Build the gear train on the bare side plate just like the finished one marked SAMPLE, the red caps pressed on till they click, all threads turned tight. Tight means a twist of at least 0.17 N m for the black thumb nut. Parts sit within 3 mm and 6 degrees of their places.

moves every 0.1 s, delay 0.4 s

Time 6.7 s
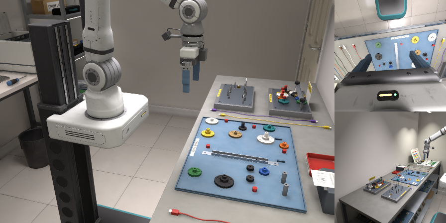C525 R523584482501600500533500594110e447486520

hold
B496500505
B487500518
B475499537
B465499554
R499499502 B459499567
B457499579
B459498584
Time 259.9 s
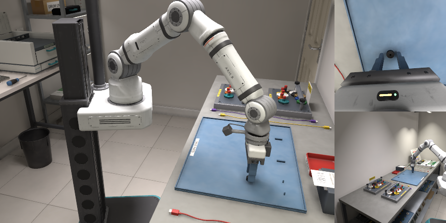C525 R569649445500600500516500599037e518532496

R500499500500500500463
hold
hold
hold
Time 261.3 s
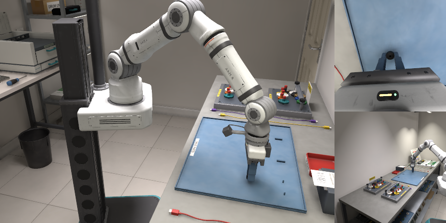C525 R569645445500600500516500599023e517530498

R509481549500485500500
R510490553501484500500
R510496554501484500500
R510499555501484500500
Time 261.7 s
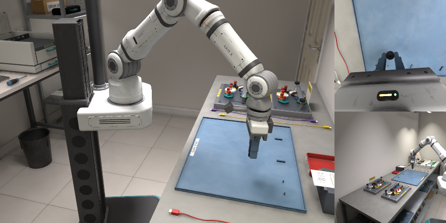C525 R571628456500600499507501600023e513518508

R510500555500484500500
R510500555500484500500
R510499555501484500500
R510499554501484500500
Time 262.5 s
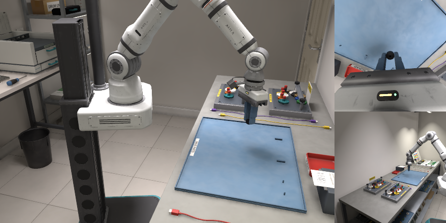C525 R580625504500600500459500591023e515507532

R510500554501484500500
R510499554501484500500
R510499554501484500500
R510500555500484500500
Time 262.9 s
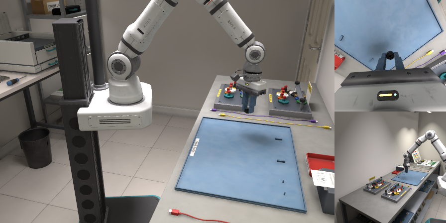C525 R584626528500600500438500578023e516505543

R511500555500484500500
R511500554501484500500
R510500553501484500500
R510500551501484500500
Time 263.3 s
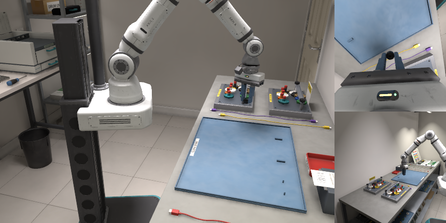C525 R589625552500600500421500561023e519506555

R509501544500484500500
R507503535500485499500
R504506522501490500500
R502508511501495500500
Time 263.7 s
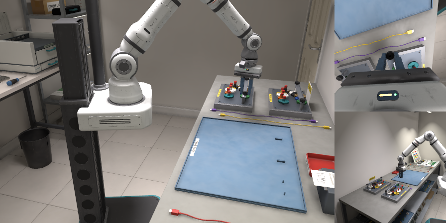C525 R593626575500600500408500539023e522509565

R500506504
R499502501
hold
hold
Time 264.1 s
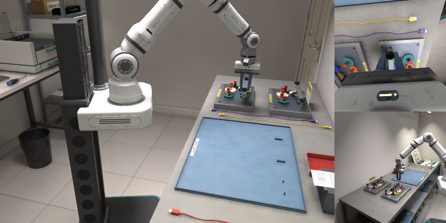C525 R595628586500600500403500524023e524512571

hold
hold
R500500500
R500502499
R500504499
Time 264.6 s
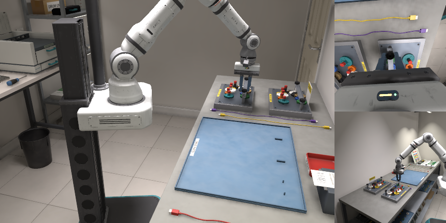C525 R595628587500600500403500524023e524512571

R500505500
R500505500
R500505500
R500505500
R500505500
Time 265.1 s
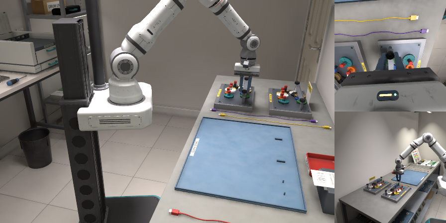C525 R595630586500600500403500524023e525513571

R500504500
hold
hold
R500500500500522500500
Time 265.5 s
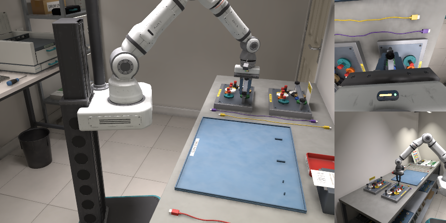C525 R595632586500600500403500524023e526514571

R500500500500545500500
R500500500500553500500
R500500500499553500500
R500500500499553500500
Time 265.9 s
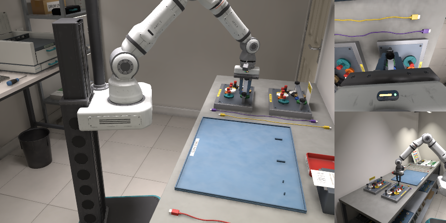C525 R595633586500600500407500537023e526514571

R500500500500553500500
R500500500500553500500
R500500500499553500500
R500500500499553500500
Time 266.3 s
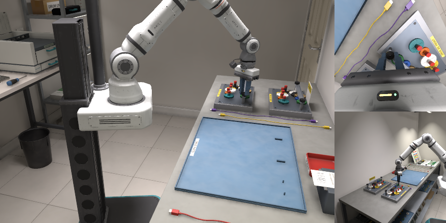C525 R595633586500600500461500592023e526514571

R500500500499553500500
R500500500499553500500
R500500500499554500500
R500500500499554500500
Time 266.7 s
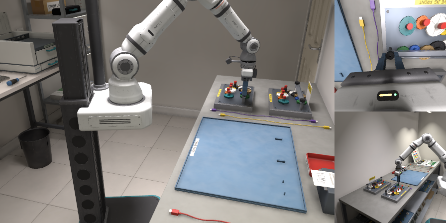C525 R595633586500600500539500592023e526514571

R500500501499553500500
R500500501499553500500
R500500501500553500500
R500500501500553500500
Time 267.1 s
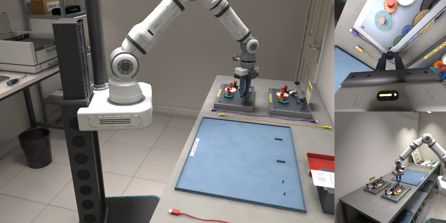C525 R595633586500600500594500535023e526514571

R500500501500553500500
R500500500500553500500
R501500500500550500500
R501500500500531499500
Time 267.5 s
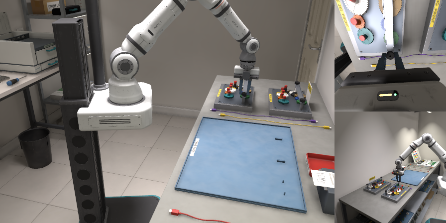C525 R595633586500600500590500457023e526514571

R501500500500511499500
hold
hold
R501500500500500500510
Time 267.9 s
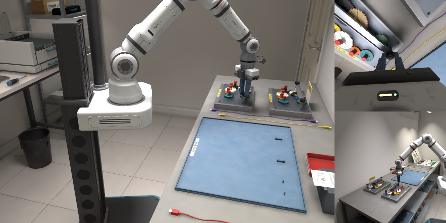C525 R595633586500600500545500410023e526514571

R501500500500500500508
hold
R500500500
R499500500500496500500
R499499500500477500500
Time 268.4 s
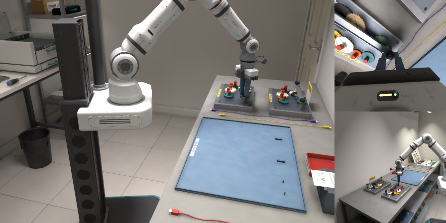C525 R595633586500600500543500410023e526514571

R500498500500456500500
R500499500500447500500
R500499500500445500500
R500500500500445500500
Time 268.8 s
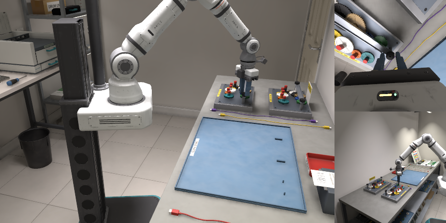C525 R595633586500600500549500413031e526514571

R500500500501445500500
R499500500501445500500
R500500500500445500500
R500499500500445500500
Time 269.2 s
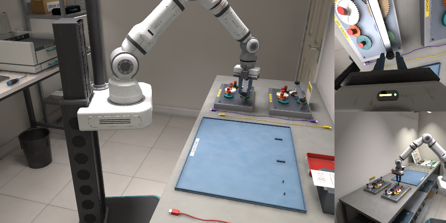C525 R595632586500600500596500473031e526514571

R500500500500445501500
R500500499500445500500
R500500500500445500500
R499499500500445500500
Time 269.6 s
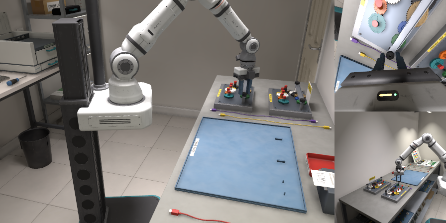C525 R595632586500600500585500553031e526514571

R500499500500445500500
R500500500500445501500
R500500500500445501500
R500500500501445500500
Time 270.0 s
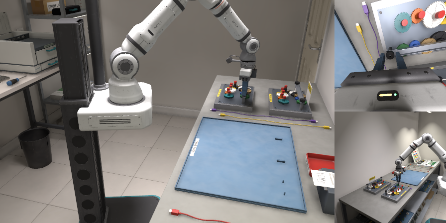C525 R595632586500600500518500598031e526514571

R499500500501445500500
R499500500500445500500
R500500500500445500500
R500499500500445500500
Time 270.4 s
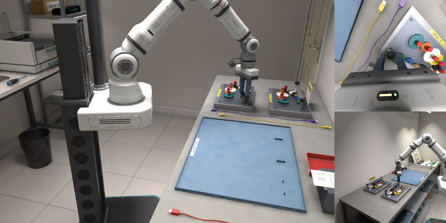C525 R595632586500600500439500579031e526514571

R500499500500445500500
R500500500500445500500
R500500500501445500500
R500500500501445500500
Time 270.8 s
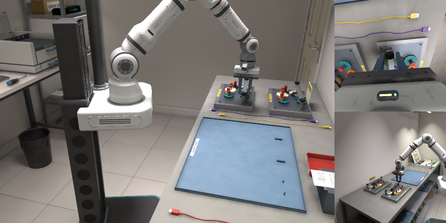C525 R595633586500600500400500508031e526514571

R500500500500445500500
R500500500500445500500
R500501500500449500500
R500501499500468500500
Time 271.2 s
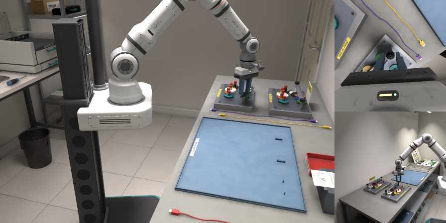C525 R595632586500600500427500432031e526514571

hold
hold
R500500500500500500469
hold
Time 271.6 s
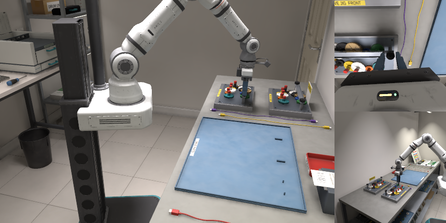C525 R595633586500600500494500400031e526514572

hold
R499499500
hold
hold
R499499500500504500500
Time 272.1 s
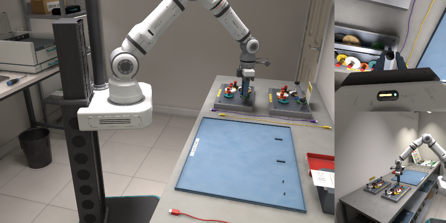C525 R595633586500600500499500400026e526514572

R499499500500523500500
R499499500500544500500
R499499500500554500500
R499499500500555500500
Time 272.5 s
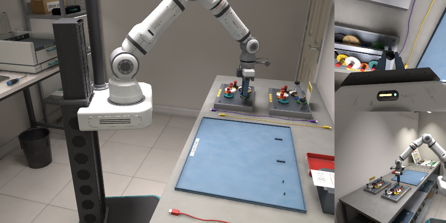C525 R595633586500600500498500400023e526514572

R499499501500555500500
R500499501500555500500
R500499501499555500500
R500499501499555500500
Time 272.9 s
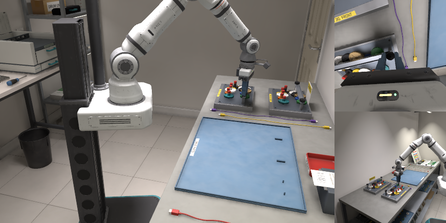C525 R595633586500600500438500421023e526514571

R500499501500555500500
R500499501500555500500
R500499501500555500500
R501499501500555499500
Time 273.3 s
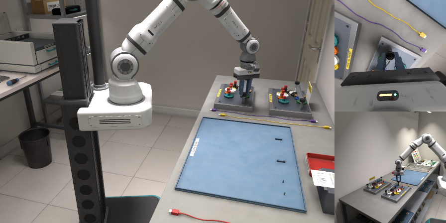C525 R595633586500600500400500493023e526514571

R501499501499556499500
R501499501499556500500
R501499501500555499500
R501499500500555499500
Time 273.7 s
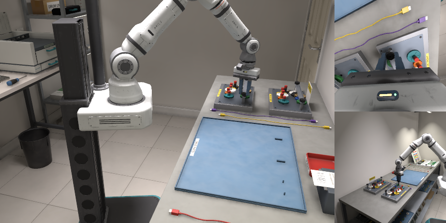C525 R595633586500600500427500569023e526514571

R501499500499555499500
R501499500499555500500
R501499500499555500500
R501499500499555500500
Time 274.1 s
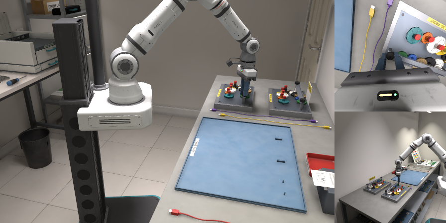C525 R595633586500600500502500600023e526514571

R501499500499555500500
R501499499499555500500
R500499499499555500500
R500499499499555500500
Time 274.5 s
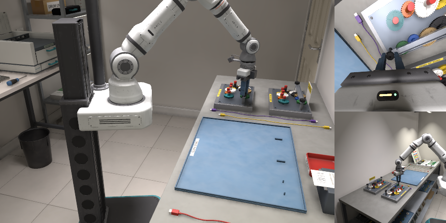C525 R595633587500600500575500566023e526514571

R500499499499555500500
R500499499499555500500
R500499499499556500500
R500499499499552499500
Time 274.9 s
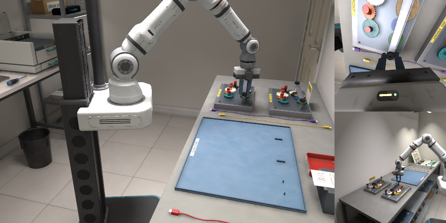C525 R595633587500600500599500489023e526514571

R500499500499532499500
hold
hold
R499499500500500500500
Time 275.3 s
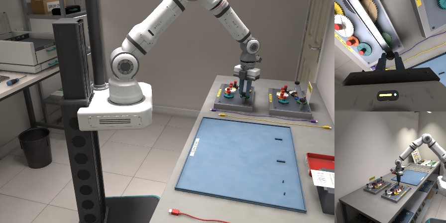C525 R595633586500600500558501419023e526514571

hold
hold
R499499500500500500510
R499499500500500500508
hold
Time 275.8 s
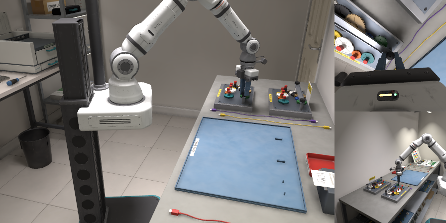C525 R595633586500600500542500409023e526514571

hold
R500499500500496500500
R501499500500477500500
R500498500500457500500
R500499500500447500500
R500500500500445500500
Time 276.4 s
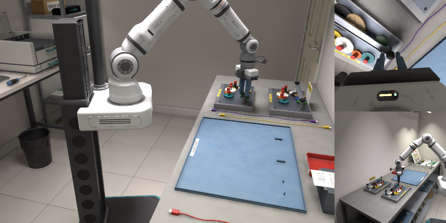C525 R595633586500600500543500410031e526514571

R500500500500445500500
R499500500501445500500
R500499499501445500500
R500499499500445500500
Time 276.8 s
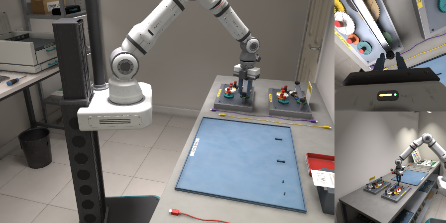C525 R595632586500600500589500454031e526514572

R500500500500445500500
R500500501500445501500
R500500500500445501500
R500500500500445500500
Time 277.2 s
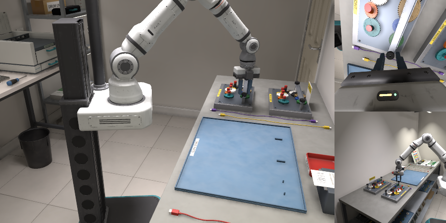C525 R595632586501600500594499534031e526514571

R499500500501445500500
R499499500501445500500
R500499499500445500500
R500500500500444500500
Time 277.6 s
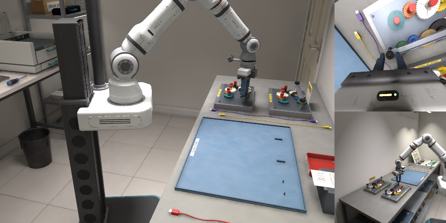C525 R595633586500600500538500592031e526514571

R500500500500445500500
R500500500500445500500
R500500500500445500500
R500500500500445500500
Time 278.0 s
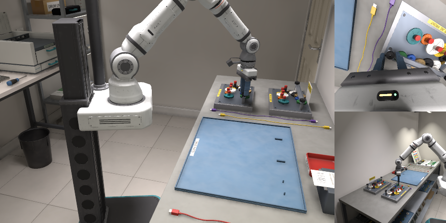C525 R595632586500600500457500590031e526514571

R500499500500445500500
R500499500500445500500
R500500500501445500500
R500500500501445500500
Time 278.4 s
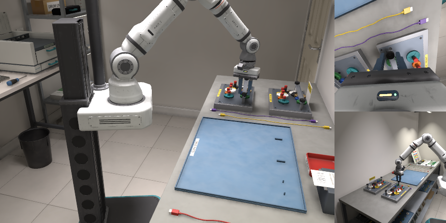C525 R595633586500600500404500529031e526514571

R500500500500445500500
R499500500500445500500
R499500500500445500500
R500501500500449500500
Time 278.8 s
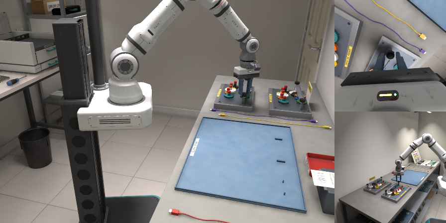C525 R595632586500600500414500449031e526514571

R500501500500468500500
R500500500500488500500
hold
R500499500500501500469
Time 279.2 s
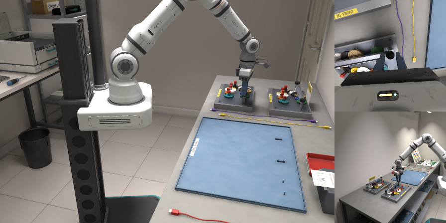C525 R595633586500600500480500402031e526514572

R500500500
hold
hold
R500500500500504500500
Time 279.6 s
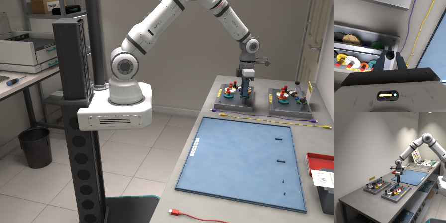C525 R595633586500600500499500400031e526514572

R500500500500523500500
R500500500500543500500
R500500500500553500500
R500500500500555500500
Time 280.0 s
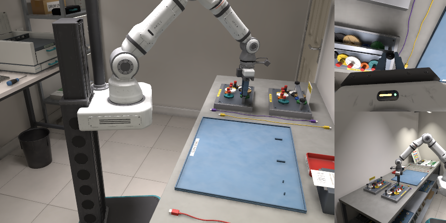C525 R595633586500600500497500400023e526514571

R500500500500555500500
R500500500500555500500
R500500500499555500500
R500500500499555500500
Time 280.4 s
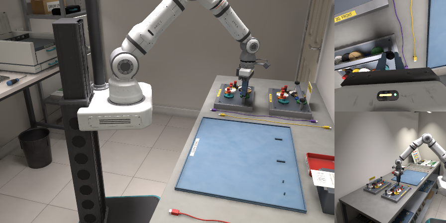C525 R595633586500600500438500421023e526514571

R500500500499555500500
R500500500500555500500
R500500500500555500500
R500500500500555500500
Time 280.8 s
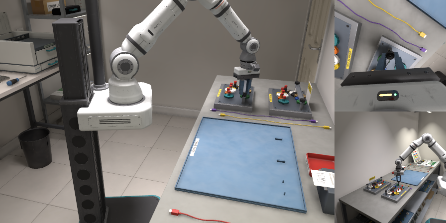C525 R595633586500600500400500493023e526514571

R500500500499555500500
R500500500499556500500
R500500500499556500500
R501500500500555499500
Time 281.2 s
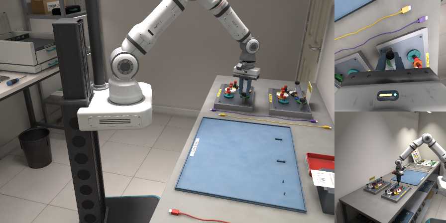C525 R595633586500600500427500569023e526514571

R501500500499555499500
R501500500499555500500
R500500500499555500500
R500500500499555500500
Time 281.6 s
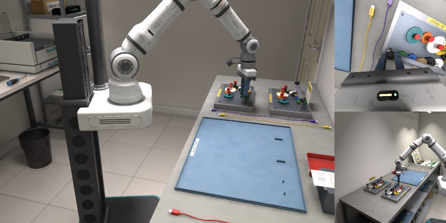C525 R595633586500600500503500600023e526514571

R500500500499555500500
R500500500499555500500
R500500500499555500500
R500500500500555500500
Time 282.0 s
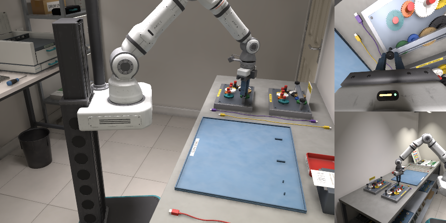C525 R595633586500600500576500566023e526514571

R500500500500555500500
R500500500500555500500
R500500500500555500500
R500500500499552500500
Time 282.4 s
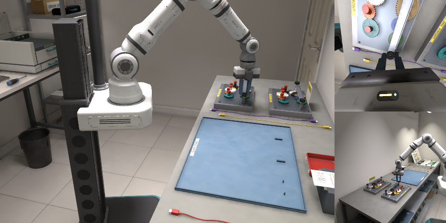C525 R595633586500600500599500488023e526514571

R500500500499532500500
R500500500500511500500
hold
hold
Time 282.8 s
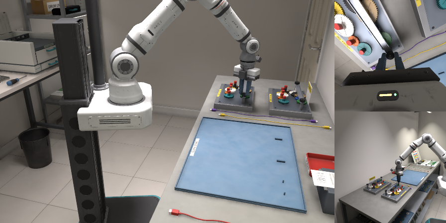C525 R595633586500600500559500419023e526514571

hold
hold
hold
hold
